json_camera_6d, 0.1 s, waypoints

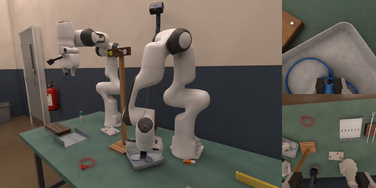R -417 -118 912, 2 98 17, -72 -11 68, 80. L 18 330 886, 0 70 71, 99 10 -10, 15. Camera 515, -2 -98 -17
{"right": {"position": [-0.417, -0.118, 0.912], "rotation": [-0.689, 0.136, -0.712, -0.724, -0.106, 0.681], "gripper": 0.080}, "left": {"position": [0.018, 0.330, 0.886], "rotation": [0.137, -0.706, 0.695, 0.991, 0.097, -0.097], "gripper": 0.015}}

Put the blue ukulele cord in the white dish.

{"right": {"position": [-0.417, -0.118, 0.912], "rotation": [-0.689, 0.137, -0.712, -0.724, -0.106, 0.681], "gripper": 0.080}, "left": {"position": [0.018, 0.330, 0.887], "rotation": [0.137, -0.706, 0.695, 0.991, 0.097, -0.097], "gripper": 0.035}}
